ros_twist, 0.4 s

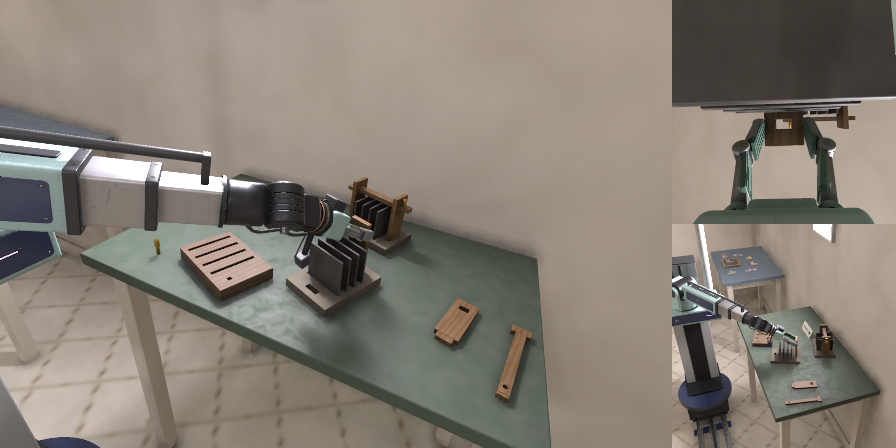R 564 580 969, 33 81 -49, -93 37 0, 49. Base. Camera 770 -74 1370, -32 81 -50, 91 41 9

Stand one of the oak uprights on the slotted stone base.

twist: {linear: {x: 0.000, y: 0.000, z: -0.003}, angular: {x: 0.00, y: 0.00, z: 0.00}}
gripper: {position: 0.064}
cmd_vel: {linear: {x: 0.000, y: 0.000}, angular: {z: 0.000}}
